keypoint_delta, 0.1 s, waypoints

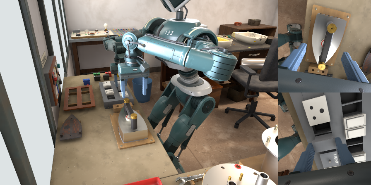R -105 481 1077, -1 100 0, -96 -1 -27, 44. L -22 365 726, 0 100 0, -96 0 -26, 75. Base. Camera 560, 0 45 89, 100 0 0

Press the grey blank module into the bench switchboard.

R500506500493499498509499502 L499500500502500499501499502 B500500500
